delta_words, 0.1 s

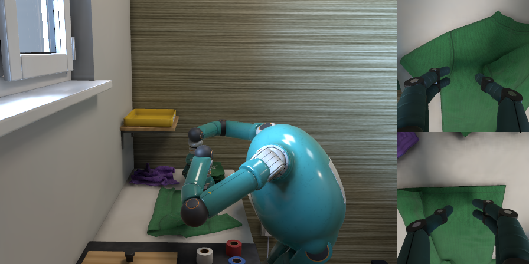R -10 638 1807, 0 100 0, 100 0 0, 35, tips 0 -27 145, 12 25 147, -12 26 146. L 26 639 1466, 0 100 1, -100 0 0, 45, tips 0 31 145, 12 -31 147, -12 -31 147. Base. Camera 702, 0 21 98, 100 -1 0

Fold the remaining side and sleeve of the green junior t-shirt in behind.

R right 0 open 1t500500500i500501500m500500500 L right 0t500500500i500500500m500500500 B496497503
